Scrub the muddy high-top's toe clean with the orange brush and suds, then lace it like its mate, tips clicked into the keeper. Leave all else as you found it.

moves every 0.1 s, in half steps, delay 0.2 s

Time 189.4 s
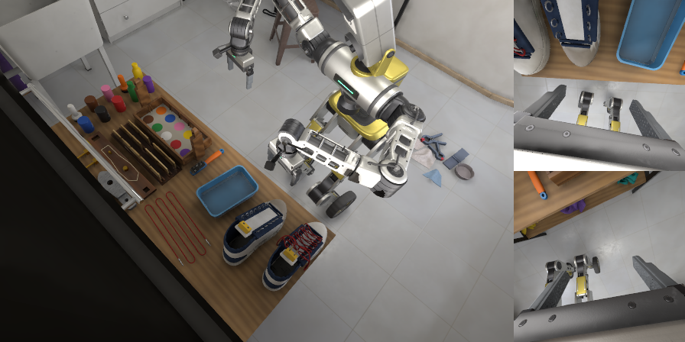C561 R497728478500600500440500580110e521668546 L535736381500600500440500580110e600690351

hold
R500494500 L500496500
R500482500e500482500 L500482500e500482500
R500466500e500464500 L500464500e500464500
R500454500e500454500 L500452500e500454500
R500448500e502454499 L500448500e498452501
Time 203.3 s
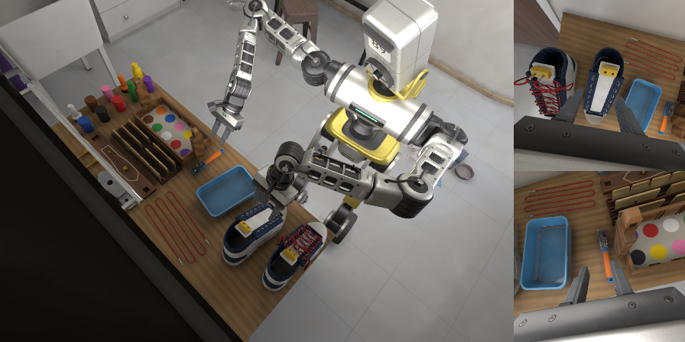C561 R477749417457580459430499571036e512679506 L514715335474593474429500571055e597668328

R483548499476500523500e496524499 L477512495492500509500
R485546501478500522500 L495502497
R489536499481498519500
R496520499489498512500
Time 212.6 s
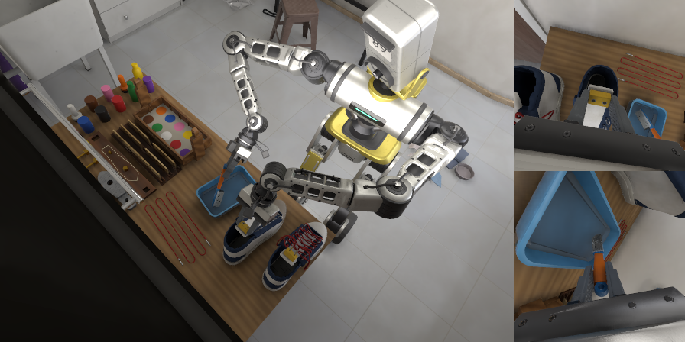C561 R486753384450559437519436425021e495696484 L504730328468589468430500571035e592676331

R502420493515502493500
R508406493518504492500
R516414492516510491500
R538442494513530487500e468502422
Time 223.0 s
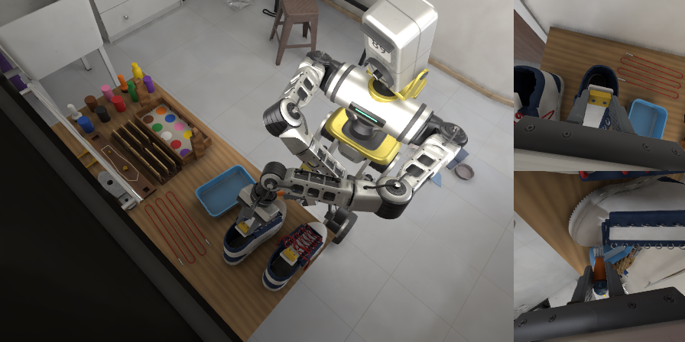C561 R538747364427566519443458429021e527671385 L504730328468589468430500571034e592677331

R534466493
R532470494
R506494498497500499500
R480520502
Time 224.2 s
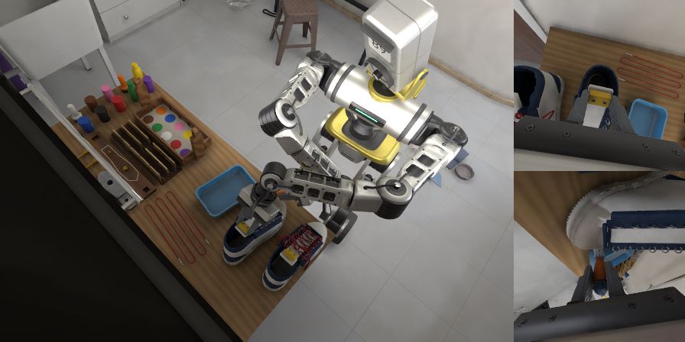C561 R536750365428567518443458429021e525672386 L504730328468589468430500571034e592677331

R509434533485518492500e490428533
R511468526474536485500e475466532
R513488519468546481500e461484534
R514494516465550478500e459490537
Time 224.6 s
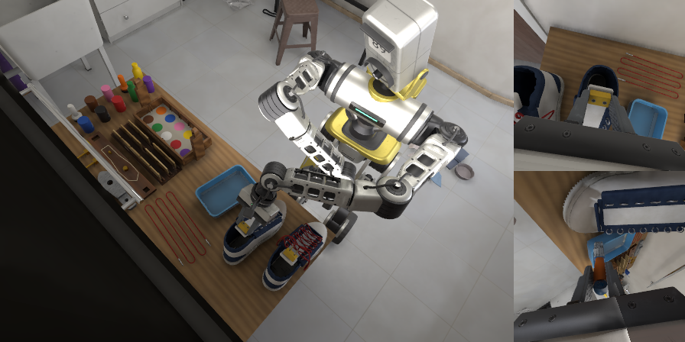C561 R537739370431570517439456434021e523660391 L504730328468589468430500571035e592677331

R513494515463552478500
R513494513461552479500
R515494512461550479500e447504551
R515494512463550478500
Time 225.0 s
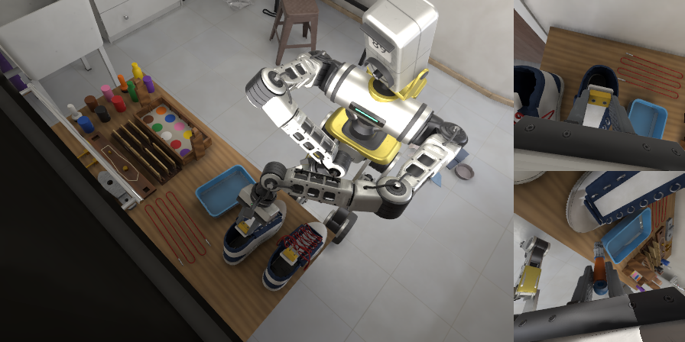C561 R540737374450585519415455473021e514657399 L504730328468589468430500571035e592677331

R514494510463552478500
R513492508463552478500
R511490509463550478500
R511492509463550477500
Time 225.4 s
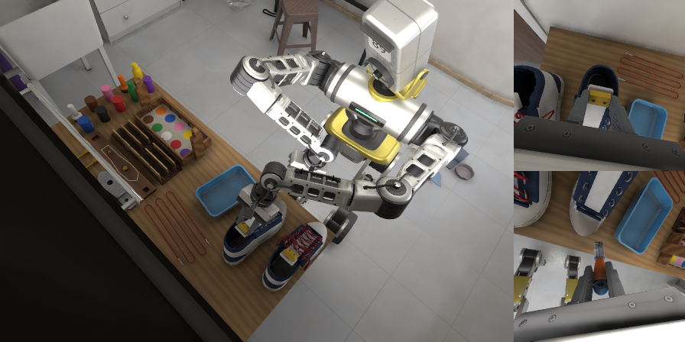C561 R543735376470595508407469519021e504657410 L504730328468589468430500571035e592677331

R505498503471548470500
R495502497483544461500
R487508494491540453500
R484512489495538447500e464554583
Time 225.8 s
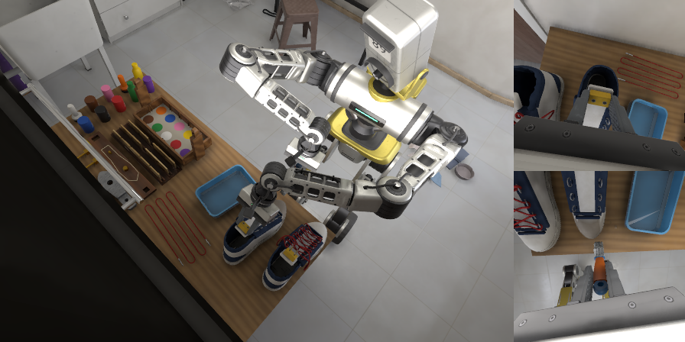C561 R545734377489599491418496557021e496659424 L504730328468589468430500571035e592677331

R480514485496536444500e475552578
R480512484498536444500e480554574
R480510485498536444500
R480508484496534444500
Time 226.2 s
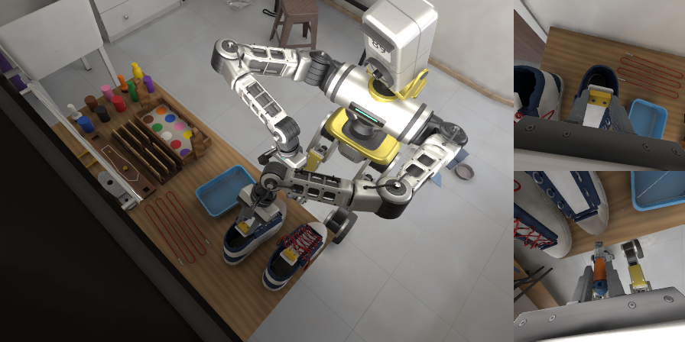C561 R542736375524596485443527578021e488671442 L504730328468589468430500571035e592677331

R477506482496534444500
R477508482497534446500
R478516484497528459500
R481528487499520471500
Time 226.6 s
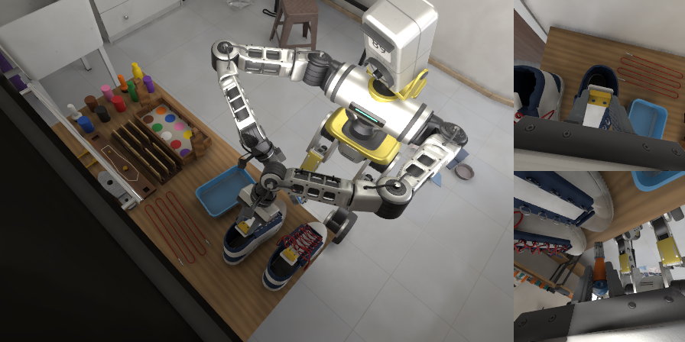C561 R537738372556578472481544588021e486683455 L504730328468589468430500571035e592677331

R484540490499510485500
R485544492
R487534494
R488522496
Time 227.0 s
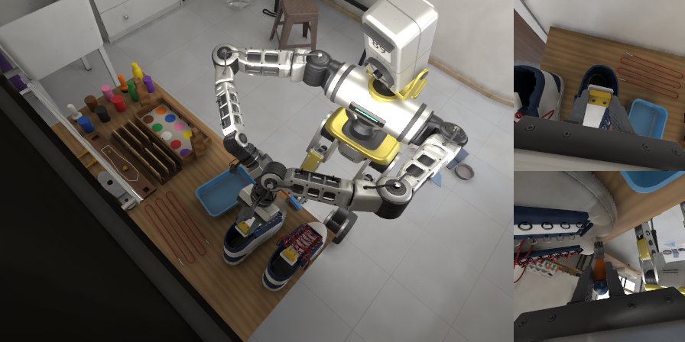C561 R533744369567563462506547588021e486690459 L504730328468589468430500571035e592677331

hold
hold
R496504499501500502500
hold
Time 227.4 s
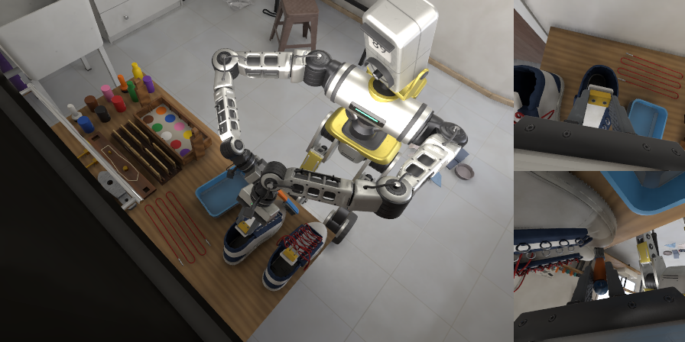C561 R531749368568562462506547588022e486693457 L504730328468589468430500571034e592677331

hold
R487490506502502506500
R477476514501502508500
R470468518501504508500
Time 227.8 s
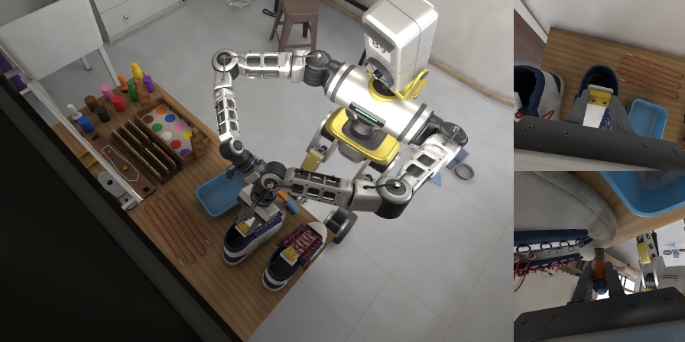C561 R531749368569562462506547588021e486693457 L504730328468589468429500571034e592677331

R476474516501502508500
R497496503
R517520488501502504500e497500486
R527532480e496502470
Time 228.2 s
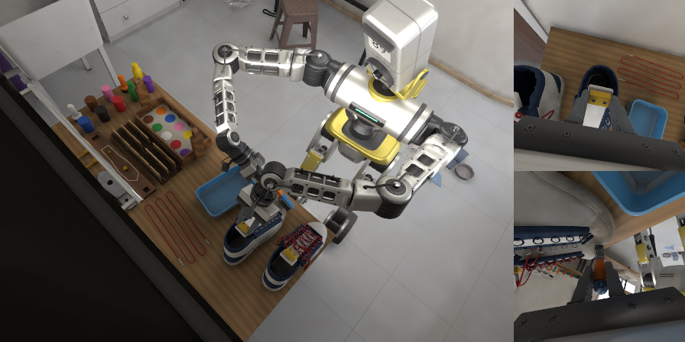C561 R526743371565565461505547588021e487690462 L504730328468589468429500571034e592677331

R524530484
R503506497
R480482511
R468468519499502504500
